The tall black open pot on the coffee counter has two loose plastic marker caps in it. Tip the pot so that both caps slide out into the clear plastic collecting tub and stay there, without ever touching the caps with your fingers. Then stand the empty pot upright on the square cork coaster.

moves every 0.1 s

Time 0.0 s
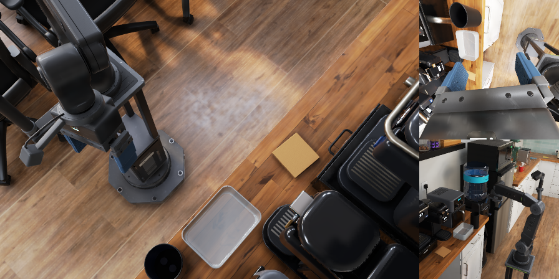C570 R454661302510594466413525543094

hold
R500503497497498501500
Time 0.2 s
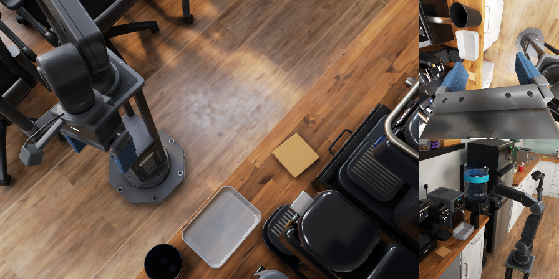C570 R454661302510593466413525543094

R499508492491495503500
R499512487487493505500
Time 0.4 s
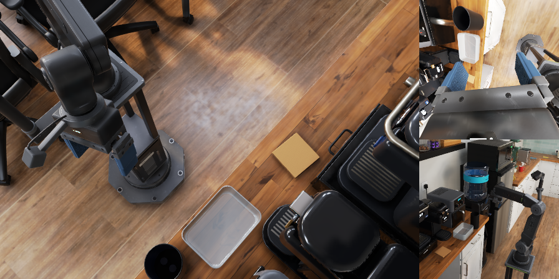C570 R454663300509591459411525537094

R499513485485492507500
R498513485484491507500
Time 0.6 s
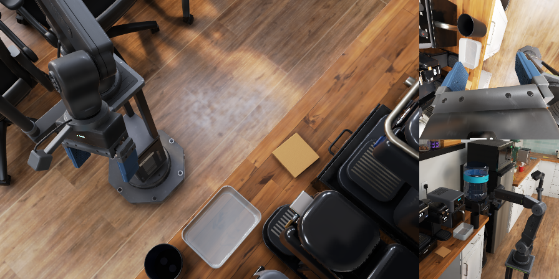C570 R454666297507586450407524529094

R498513485484490507500
R498514484485489507500
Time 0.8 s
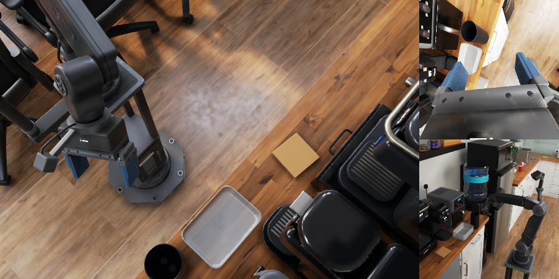C570 R453669294507580441404522519094

R498514484486488507500
R497514484487488507500
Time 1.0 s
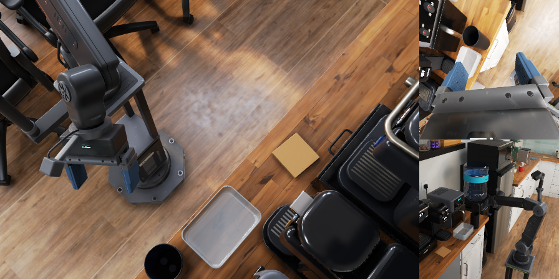C570 R453672290508575434402518508094

R497514484487488507500
R498516484488487507500
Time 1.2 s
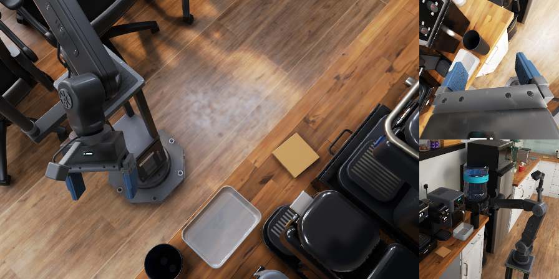C570 R452675287511569428401513498094

R498516484488486507500
R498517483489485507500
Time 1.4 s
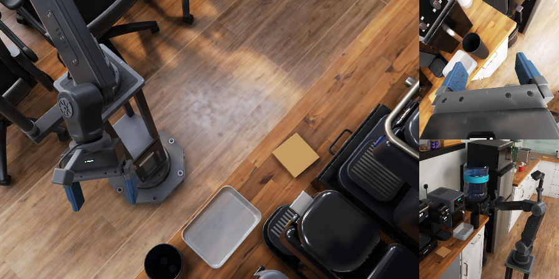C570 R452678283515563424401507487094

R498518482490484506500
R498518482491483505500
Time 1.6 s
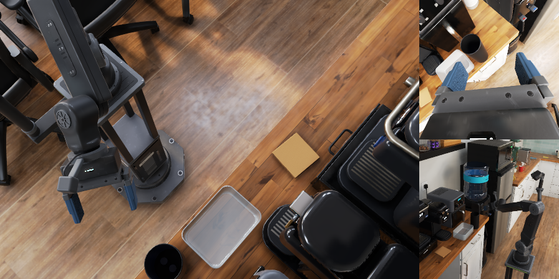C570 R451682279522559422403502475094

R498518482493483505500
R498519482494482504500
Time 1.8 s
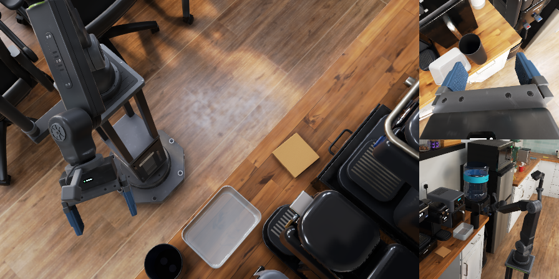C570 R451686275529556422407497463094

R498520483496481502500
R499520484497481500500
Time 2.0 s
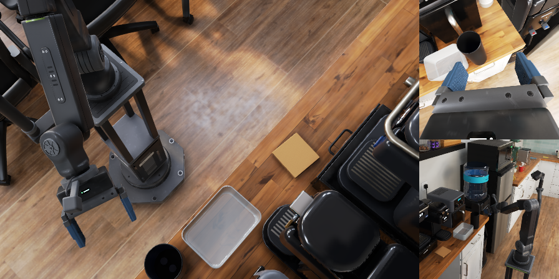C570 R451691272539554426414495450094

R500518484497481499500
R501518484498481498500
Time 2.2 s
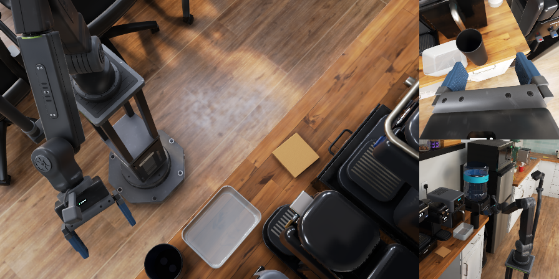C570 R451695269550553431421494439094

R501518486499481497500
R501517487499481496500
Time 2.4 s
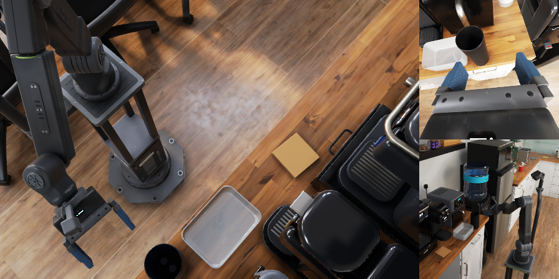C570 R451698266560551439431496428094

R501516489499481495500
R502515490500481495500
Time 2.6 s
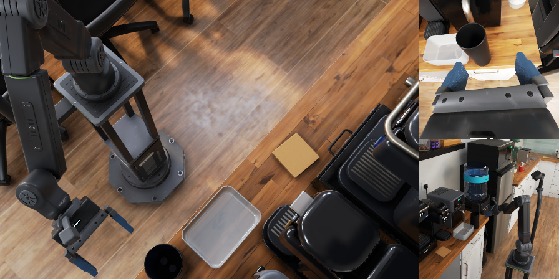C570 R451702263570548447441497419094

R502515490500481495500
R502514491500481494500
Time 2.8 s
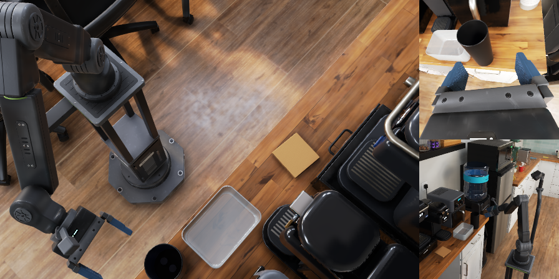C570 R452705261579545458453499412094

R503514492500482494500
R504513493499482495500
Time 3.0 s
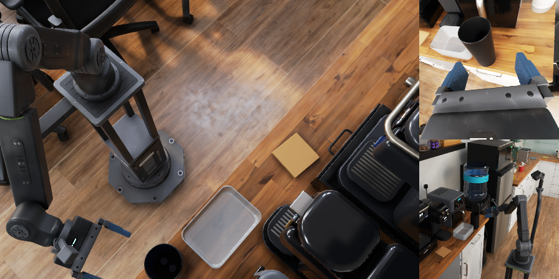C570 R453708260585542469465501406094

R505513494499481495500
R506513495499481495500
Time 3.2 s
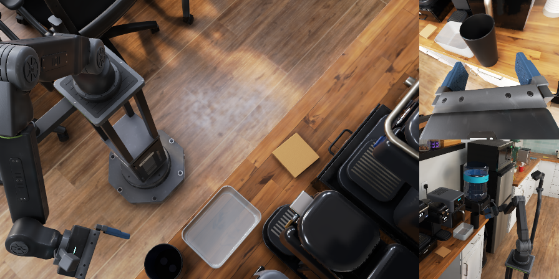C570 R454710258590539481479501402094

R506512496499481495500
R506511497499483495500
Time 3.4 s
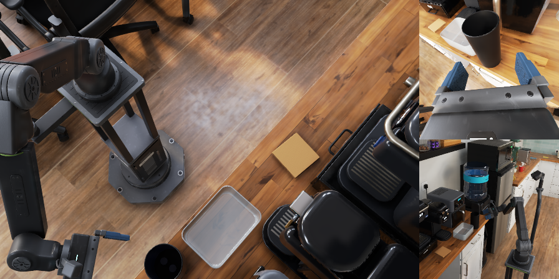C570 R455713258593535493493501400094

R506509498499485496500
R505506499499489498500
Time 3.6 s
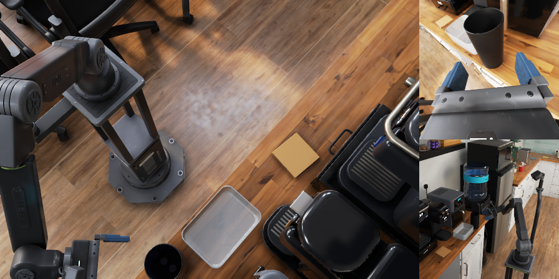C570 R456715257594533503503500400094

hold
hold
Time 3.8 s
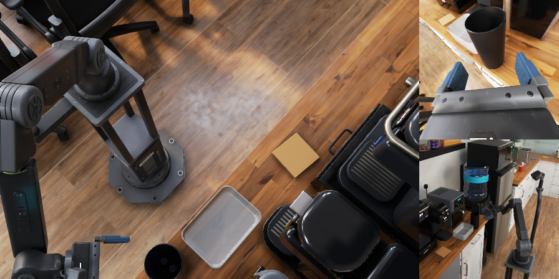C570 R456715257594533505505500400094

R502502500500500499500
R513510501500500496500
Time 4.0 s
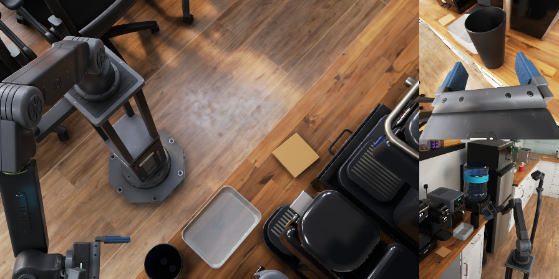C570 R457716257595532505505500400094

R526518501501500492500
R534521502501500490500
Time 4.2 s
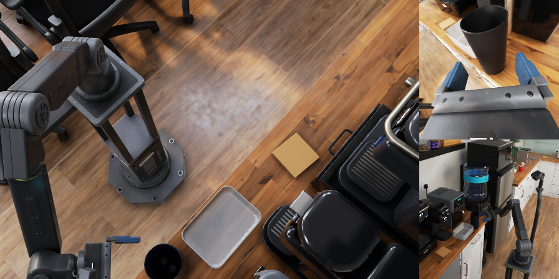C570 R464720258597525505506500400094

R536519502500500490500
R533514502500500493500
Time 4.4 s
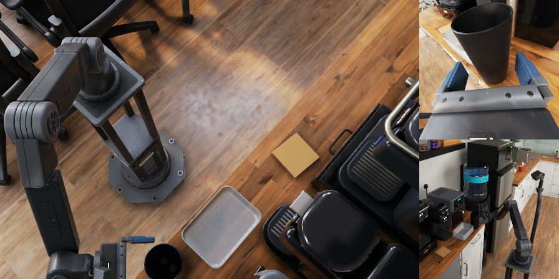C570 R471724258598519506506500400094

R527509501
R521505501
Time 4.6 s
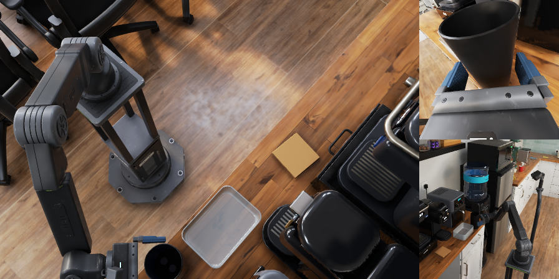C570 R476725258598517505506500400094

R516503501
R509502501
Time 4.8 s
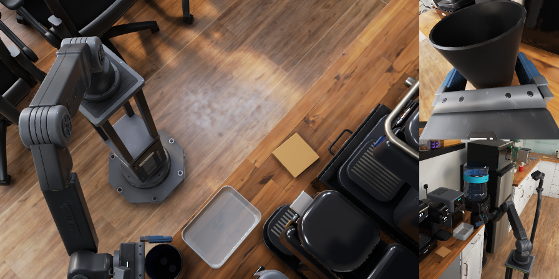C570 R479726258598517506506500400094

hold
R500500500
hold
R500499500500500500460
R500500500500500500460
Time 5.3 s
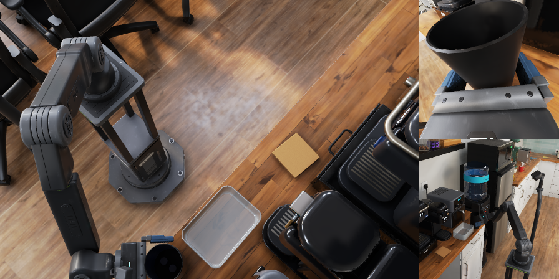C570 R480726258598517505506500400094

R500500500500500500460
hold
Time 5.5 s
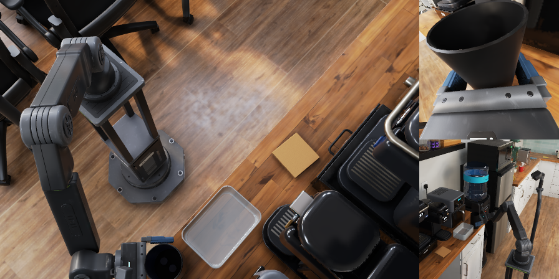C570 R480726258598517505506500400086

R500500500500500500460
R500500500500500500460
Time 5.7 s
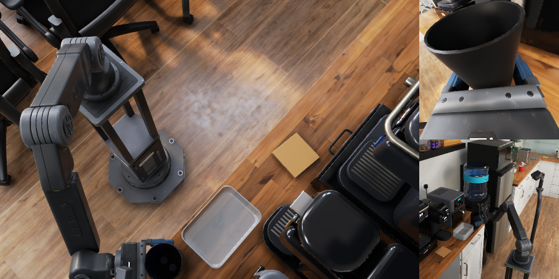C570 R480726258598517505505500400080

R500500500500500500490
R500500500500500500490
R500500500500500500490
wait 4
R499485500
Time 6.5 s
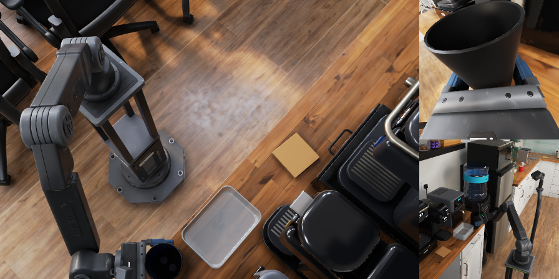C570 R480726258598517505505500400080

R498470501
R495462504
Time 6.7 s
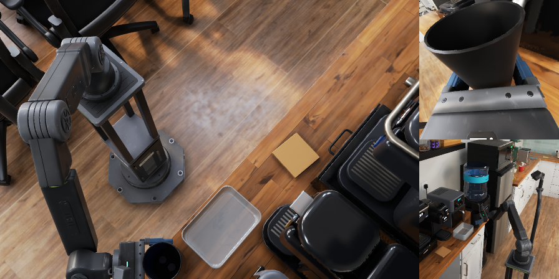C570 R479720259598518505505500400080

R493465506
R495477505
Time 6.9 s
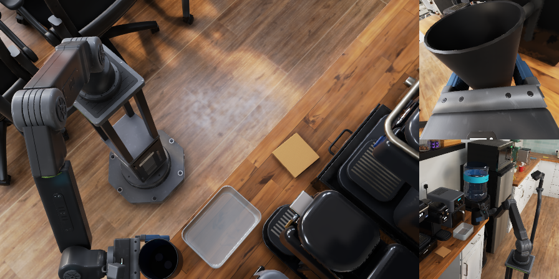C570 R478713260598518505505500400080

R498491502
hold
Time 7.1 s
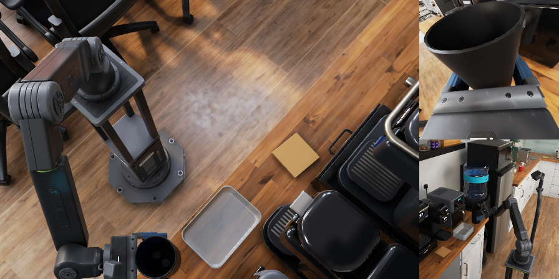C570 R478710260598518505505500400079

hold
R508492508506504498500
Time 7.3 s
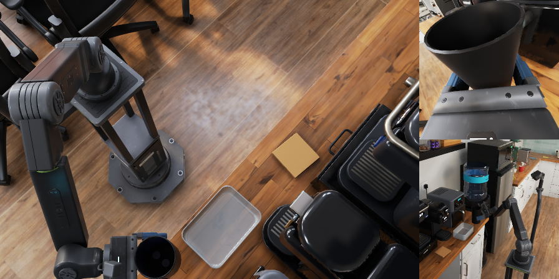C570 R477710260598517505505500400079

R516485515512507497500
R521483520514508496500
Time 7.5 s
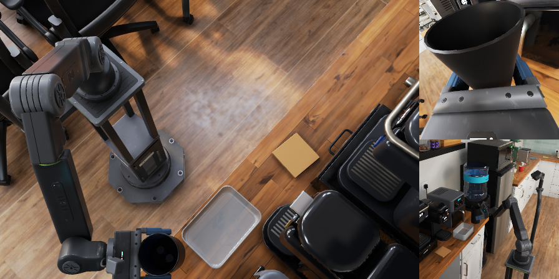C570 R481707263599515502500508400079

R522485521515508496500
R523486522516509496500
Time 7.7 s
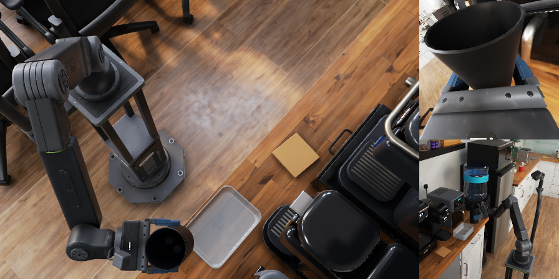C570 R485704268599512497495519402079

R523488522516509496500
R523491522515509496500
